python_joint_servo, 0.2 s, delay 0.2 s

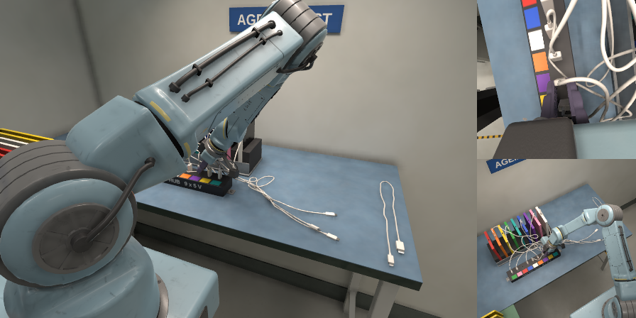R joints 25 65 43 104 -16 24 -90, 567 146 861, 0 57 -82, 100 0 0, 14. Torso joints 593. Camera -77 -248 1271, 82 34 -45, 38 -92 0
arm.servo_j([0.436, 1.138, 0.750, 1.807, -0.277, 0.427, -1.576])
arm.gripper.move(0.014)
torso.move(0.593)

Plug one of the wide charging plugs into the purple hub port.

arm.servo_j([0.425, 1.165, 0.735, 1.791, -0.282, 0.412, -1.574])
arm.gripper.move(0.000)
